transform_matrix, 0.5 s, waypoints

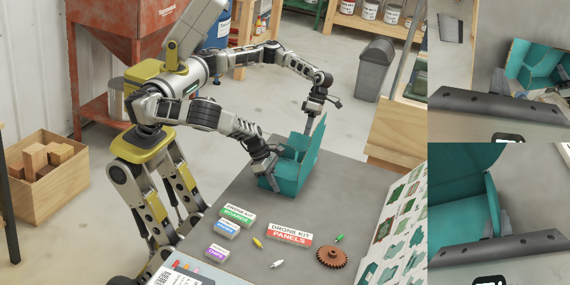R 502 -72 21, 58 1 -81, 2 -100 0, 9. L 492 257 74, 0 -37 -93, 2 -93 37, 0. Base. Camera 842 -1420 1020, -34 78 -53, 89 45 9
right matrix: 0.814 0.019 0.581 0.502 0.018 -1.000 0.007 -0.072 0.581 0.005 -0.814 0.021; gripper: 0.009
left matrix: 1.000 0.023 0.004 0.492 0.022 -0.930 -0.367 0.257 -0.005 0.367 -0.930 0.074; gripper: 0.000
base: 0.000 0.000 0.000

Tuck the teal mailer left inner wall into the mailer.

right matrix: 0.809 0.024 0.587 0.501 0.022 -1.000 0.010 -0.071 0.587 0.005 -0.810 0.016; gripper: 0.006
left matrix: 0.984 0.023 0.175 0.491 0.123 -0.799 -0.589 0.236 0.126 0.601 -0.789 0.053
